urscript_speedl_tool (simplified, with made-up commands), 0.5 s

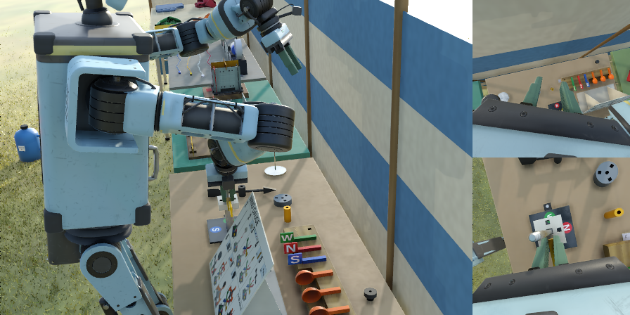R -84 805 1540, -4 93 36, 99 0 11, 11. L 131 470 1646, 47 87 -17, -32 -1 -95, 36. Base. Camera 1644, -3 41 91, 100 7 0

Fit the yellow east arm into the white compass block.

right: speedl(in_tool([-0.010, 0.001, 0.024, 0.00, 0.00, 0.00]), a=5)
right: rq_move(239)
left: speedl(in_tool([0.000, 0.000, 0.000, 0.00, 0.00, 0.00]), a=5)
left: rq_move(172)
set_base([0.000, 0.000, 0.000])
